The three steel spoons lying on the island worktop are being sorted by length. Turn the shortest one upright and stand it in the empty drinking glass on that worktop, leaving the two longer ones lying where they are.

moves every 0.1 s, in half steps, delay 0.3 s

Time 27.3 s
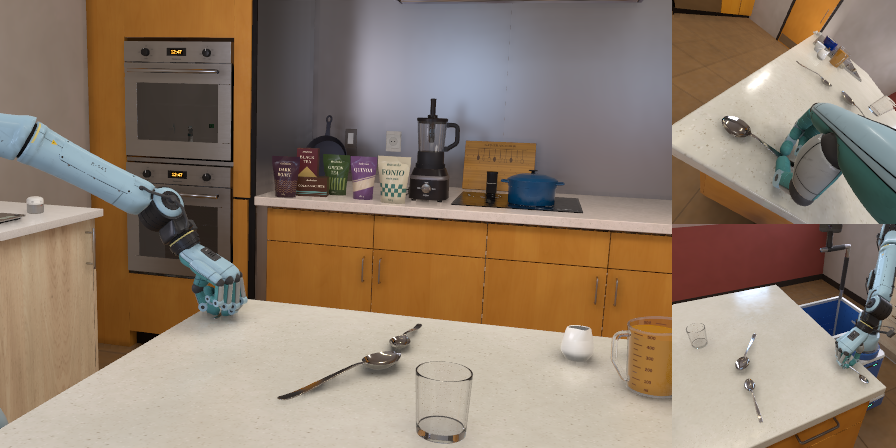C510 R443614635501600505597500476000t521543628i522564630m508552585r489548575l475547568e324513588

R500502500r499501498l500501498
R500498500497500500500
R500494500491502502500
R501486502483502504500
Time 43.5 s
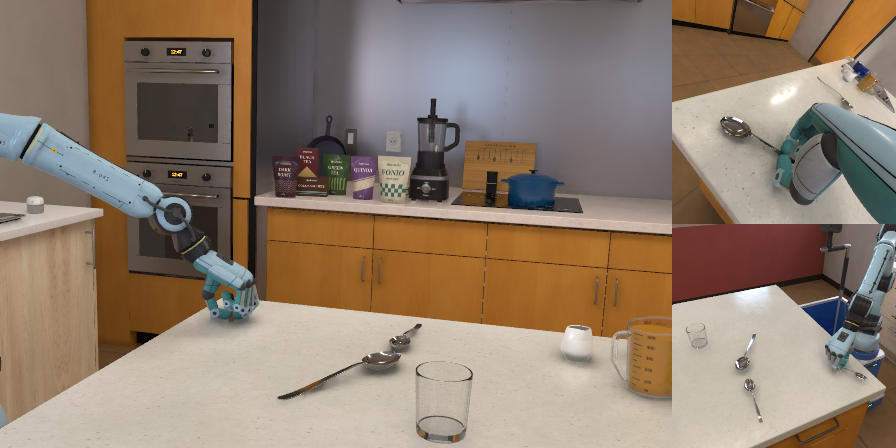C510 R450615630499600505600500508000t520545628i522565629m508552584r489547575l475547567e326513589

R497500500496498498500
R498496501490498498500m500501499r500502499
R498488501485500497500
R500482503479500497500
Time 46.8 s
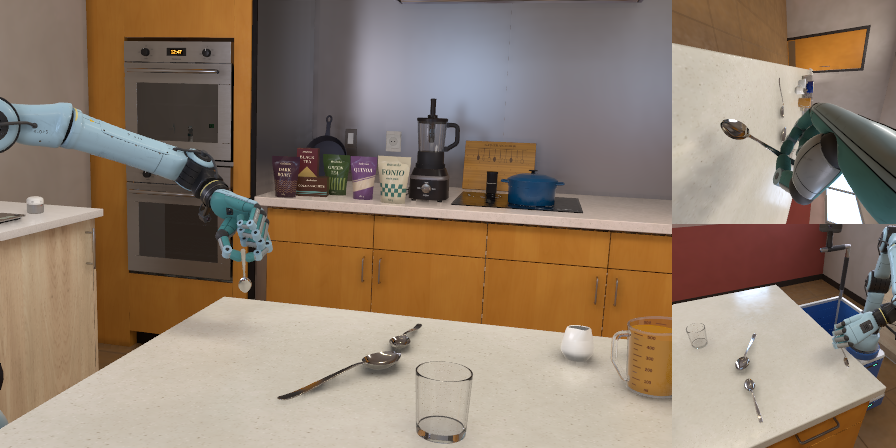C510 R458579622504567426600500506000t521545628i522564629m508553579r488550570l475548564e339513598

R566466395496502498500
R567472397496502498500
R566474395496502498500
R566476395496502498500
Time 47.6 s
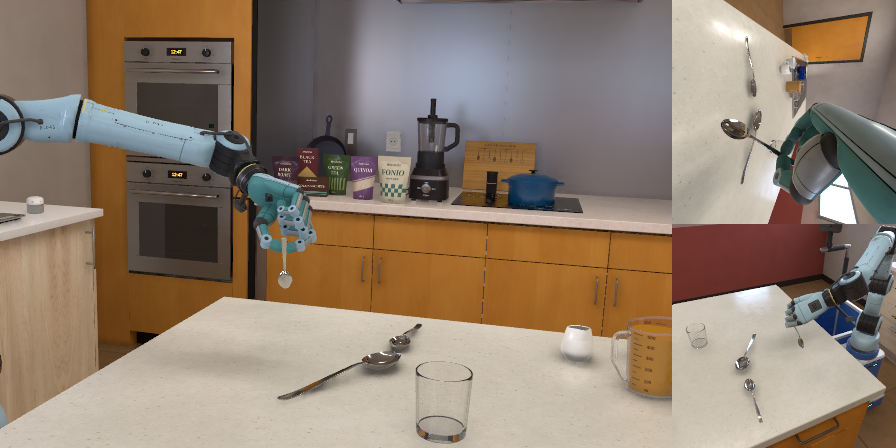C510 R481567584502565424600500502000t521545628i522564629m508553579r488550570l475548564e346514595

R568486396494500500500
R570488394496500498500
R570490394496502498500
R569492393496502498500
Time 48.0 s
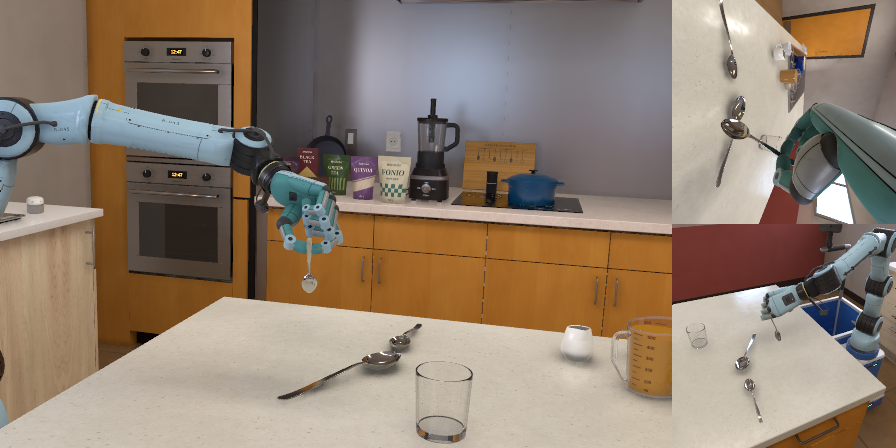C510 R493563565500563422600501501000t521545628i522564629m508553579r488550570l475548564e355515593

R567492394493502498500
R569494393
R570496394494500500500
R570498394494500500500
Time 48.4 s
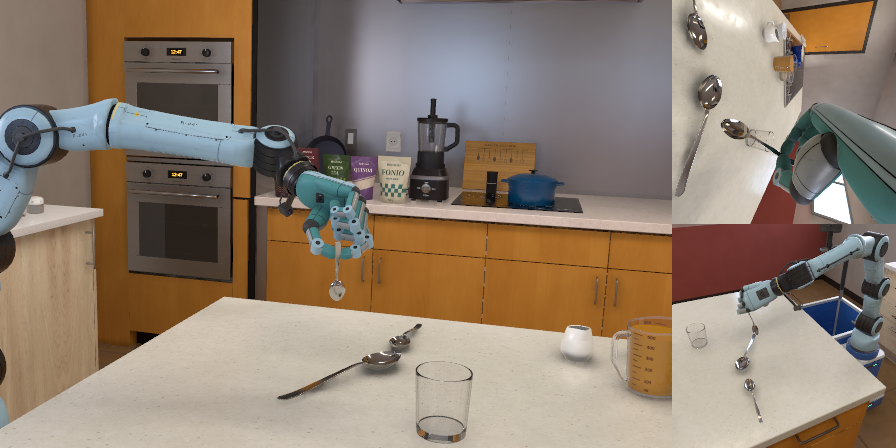C510 R506561546499562421600501499000t521545628i522564629m508553579r488550570l475548564e367518589

R567498394493502498500
R567500394493502498500
R570502394493502498500
R570504394494502500500
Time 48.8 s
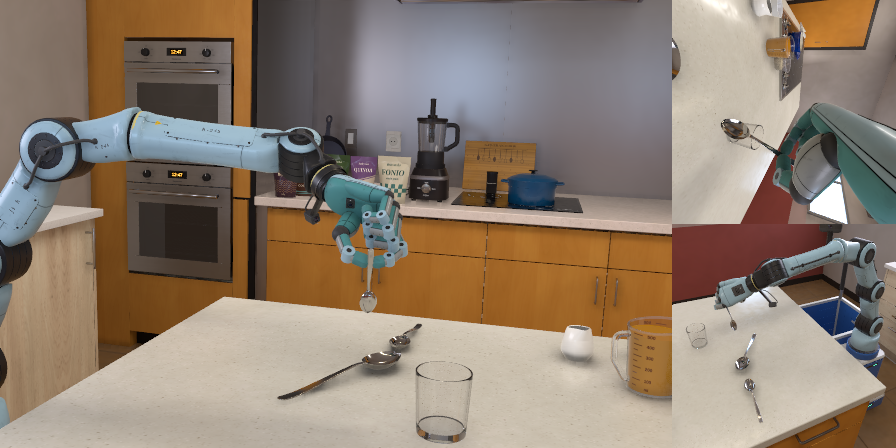C510 R518560526498559419600501498000t521545628i522564629m508553579r488550570l475548564e381524583

R568506396493502501500
R559506406
R549506423493500498500
R537504444
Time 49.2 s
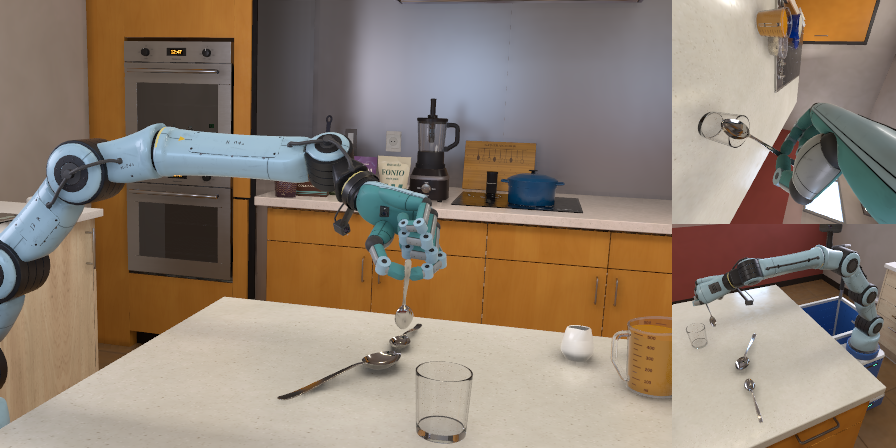C510 R531560507497557418600500497000t521545628i522564629m508553579r488550570l475548564e396533575

R525504462496500498500
R513502478
R506502489497500500500
hold
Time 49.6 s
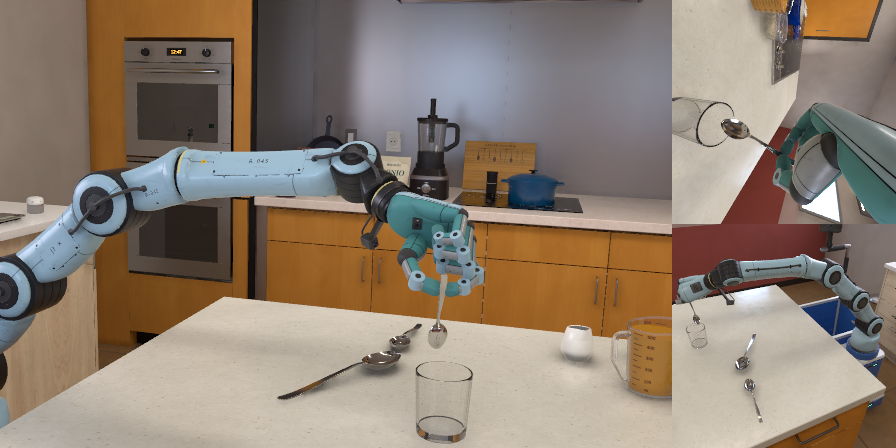C510 R540561492496554416600501496000t521545628i522564629m508553579r488550570l475548564e408544567

hold
hold
R500516503
R500534506
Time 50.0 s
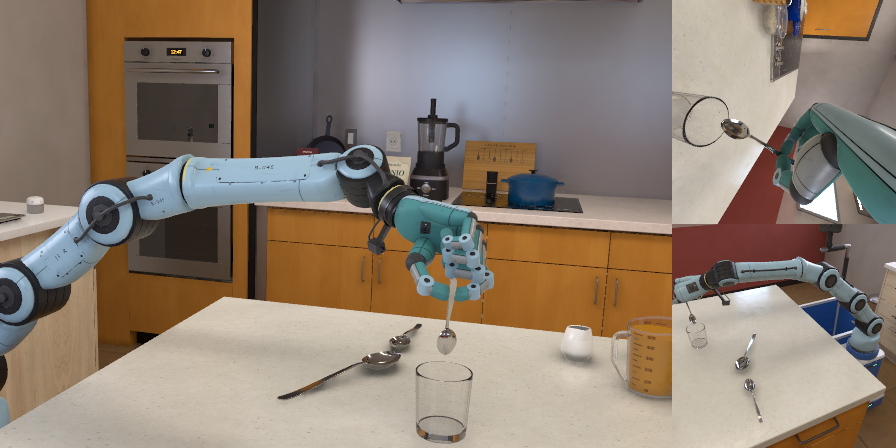C510 R542561488496553415600500496000t521545628i522564629m508553579r488550570l475548564e411547565

R498558507
R497568508
R497576508
R497576508
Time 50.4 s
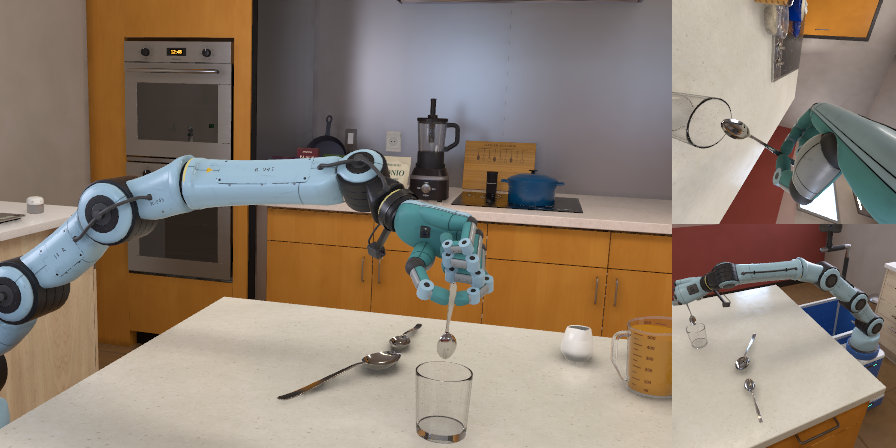C510 R542564489496553415600500496000t521545628i522564629m508553579r488550570l475548564e410547566

R497568508
R498556507
R497540505
R497526503
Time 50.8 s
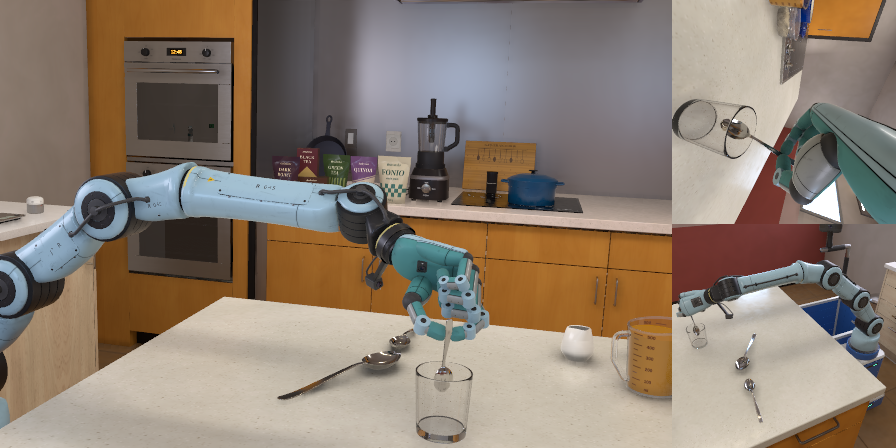C510 R542577490496553415600500496000t521545628i522564629m508553579r488550570l475548564e408545567

R498512501
R500506500
hold
hold
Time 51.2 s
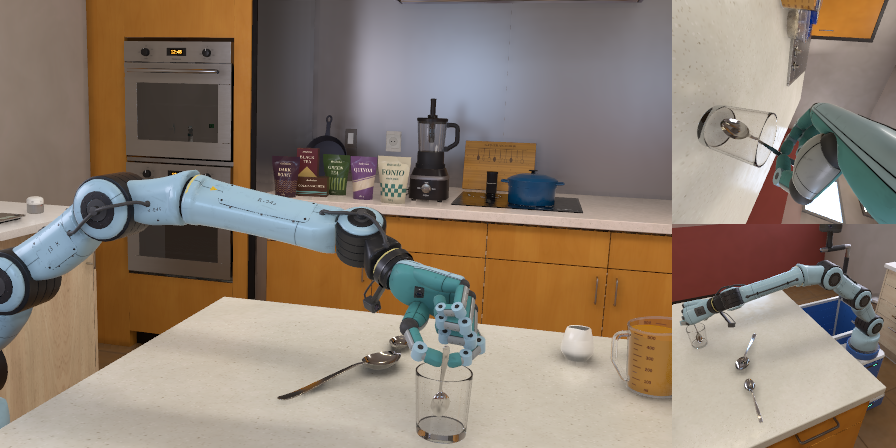C510 R541585491496553415600500496000t521545628i522564629m508553579r488550570l475548564e408545567

hold
Rt499501499i500499499
R500502500t500501500i500499500
R498500501t500499500i500501500
R498496504
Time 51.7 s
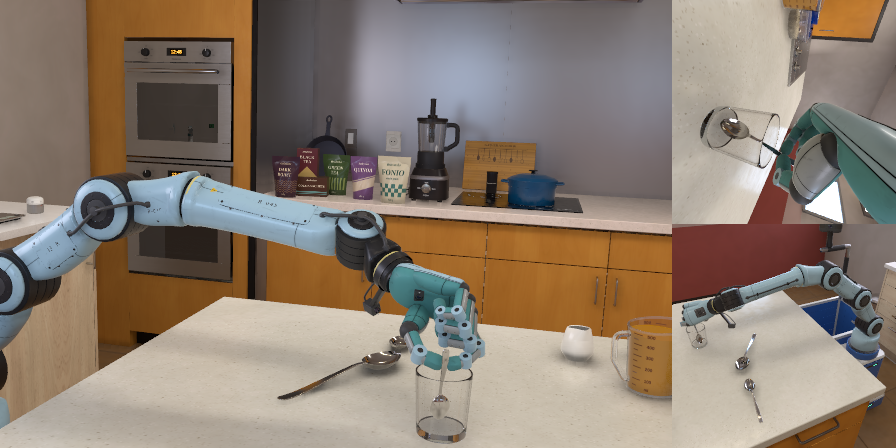C510 R541586491496553415600500496000t521545628i522564629m508553579r488550570l475548564e408546567

R499486508
R502478517t500498500i499503500m500500502r500499502l500500501
R501462531503500500500t500495500i499507500m500498504r500498503l500499504
R502446546t500491500i499510500m500499506r500499506l500499505
